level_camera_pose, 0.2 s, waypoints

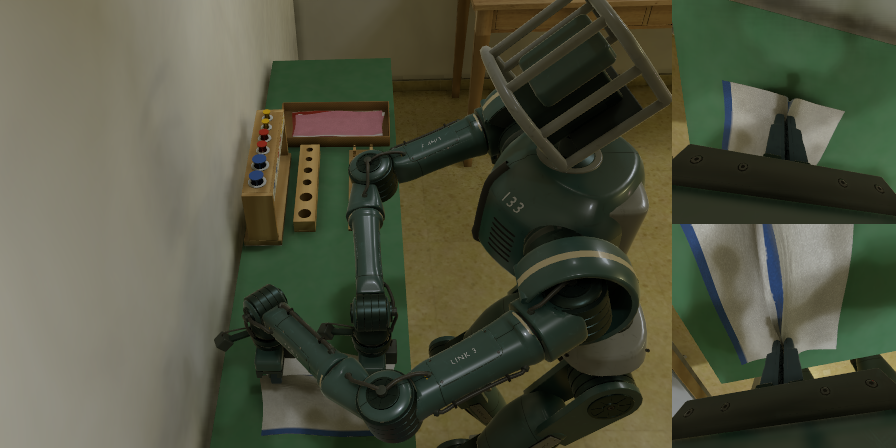R 22 1144 753, 0 100 1, 2 -1 100, 3. L -162 1141 769, -1 100 0, 4 0 100, 2. Base. Camera 1195, -3 69 72, 100 4 0
R505786438500600501502499600003 L460785442499600500504500600002 B500500500

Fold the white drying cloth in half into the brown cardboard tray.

R505778438501600500502500600001 L460778442499600500503500600002
